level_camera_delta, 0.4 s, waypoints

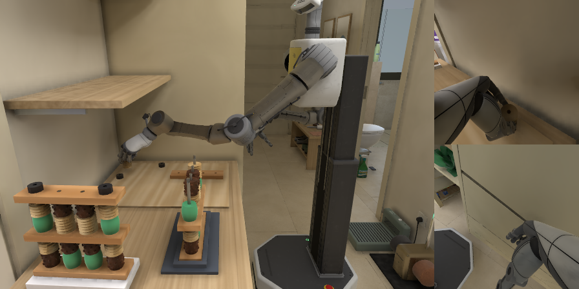R 249 558 1604, 38 93 0, -93 38 0, 104, tips 9 -10 133, 25 112 135, 7 113 135, -11 113 131. L -398 454 1188, -41 84 36, 62 -3 78, 19, tips 14 -25 134, 16 -74 135, 7 -48 68, -11 -46 61. Base. Camera 1400, 0 31 95, 100 1 0

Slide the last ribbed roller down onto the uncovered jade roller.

R500500500500500500500i500500500m500500500r500500500 L544453428500495500485t501474492i504525492m500500500r500499499 B500500500
